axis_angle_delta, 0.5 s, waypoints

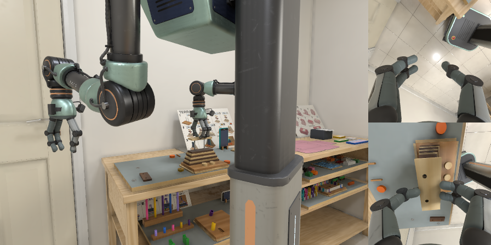R 312 -355 148, -4 2 -100, -91 40 5, 34, tips 0 -26 130, 12 25 131, -12 25 131. L 436 198 191, 0 0 -100, -96 -27 0, 48, tips 0 33 146, 12 -32 146, -12 -32 146. Base. Camera -258 481 326, 62 -78 -10, -78 -62 -2

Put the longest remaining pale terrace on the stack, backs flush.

right position: 0.0 0.0 -1.2; rotation: -0.13 0.03 -0.99 0.1; gripper: 2.0; thumb: 0.0 1.5 -0.8; index: 0.0 -1.2 -0.5; middle: 0.0 -1.3 -0.6
left position: 0.0 0.0 0.0; gripper: 4.9; thumb: 0.0 0.0 -0.1; index: 0.0 0.0 0.0; middle: 0.0 0.0 0.0
base: 0.0 0.0 0.0
